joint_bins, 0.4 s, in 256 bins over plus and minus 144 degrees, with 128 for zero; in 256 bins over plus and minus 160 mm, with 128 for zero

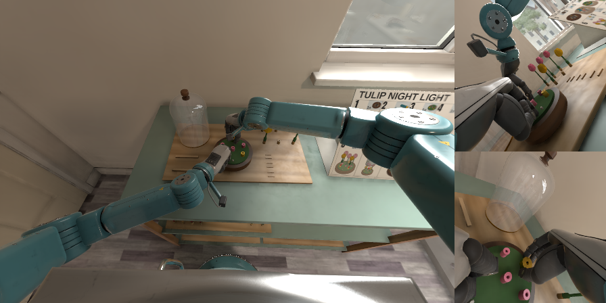R joints 82 19 -95 83 47 -53 53, 569 -13 62, 0 0 -100, 90 44 0, 20, tips 15 29 125, 24 64 126, 6 64 126. L joints 32 28 -67 113 -24 -50 64, 476 7 54, 50 -24 -84, -76 35 -55, 0, tips 21 -44 80, 18 -43 123, 6 -43 74. Torso joints 302. Base. Camera 142 2 549, 59 1 -80, 2 -100 0

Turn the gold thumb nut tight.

125 119 131 124 118 105 159 2 131 151 117 126 117 123 127 117 122 128 128 128 128 128 128 128 0 128 128 128 128 128 128 128 128 128 128 128 128 128
